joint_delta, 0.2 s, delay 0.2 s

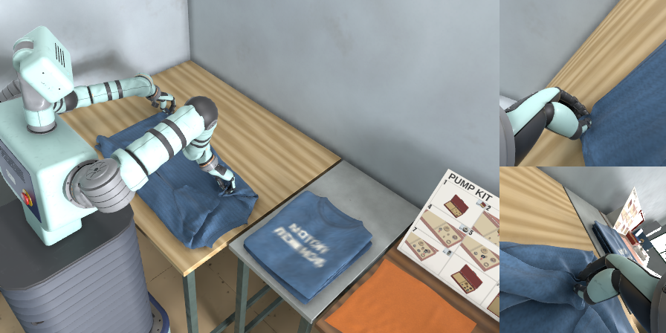R joints 110 21 -138 92 102 -68 173, 499 -159 24, 0 0 -100, 50 -87 0, 0, tips 14 37 102, 18 49 104, 3 48 104. L joints 41 43 -29 71 56 -62 40, 623 332 10, 2 0 -100, -100 0 -2, 0, tips 14 -36 101, 17 -49 103, 3 -49 103. Torso joints 260. Base. Camera -228 -957 1174, 52 49 -69, 72 -70 5

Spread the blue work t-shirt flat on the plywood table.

R509491489500507513497500t501512495i499489496m501496499 L495503501509500497504500t501490497i500511497m500504500 B500500500
